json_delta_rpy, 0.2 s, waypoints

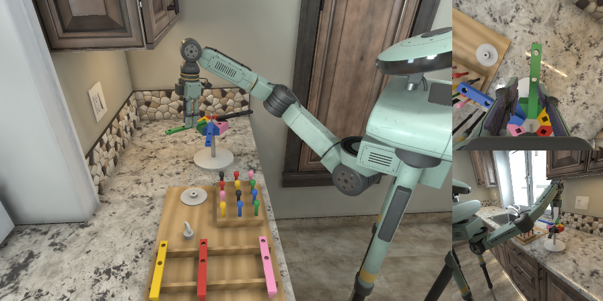R 797 148 217, 5 12 -99, 91 -41 0, 36. Base. Camera 146 832 654, 49 -70 -52, -82 -57 -2

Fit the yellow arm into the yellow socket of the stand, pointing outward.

{"arm": {"position": {"x": -25.2, "y": 39.7, "z": 4.0}, "rotation": {"roll": -1.4, "pitch": 0.4, "yaw": 5.5}}}
